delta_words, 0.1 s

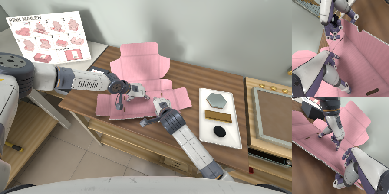R 56 620 355, -4 98 21, -17 -21 96, 31, tips 16 15 108, 16 78 107, 7 44 74, -10 41 66, -22 39 60. L -42 644 449, -2 96 27, -99 1 -12, 72, tips 15 13 123, 15 -104 124, 6 -44 74, -10 -40 66, -22 -39 59. Base. Head 0 55. Camera 657, 0 81 58, 100 0 0

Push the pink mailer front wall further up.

R left 1 up 9 away 14 tipaway 0 close 2t499501499i500500500m500500500r500500500l501500500 L left 2 down 15 near 3 tipnear 1 close 15t508483504i503513503m500500500r500500501l500500500 B500500500
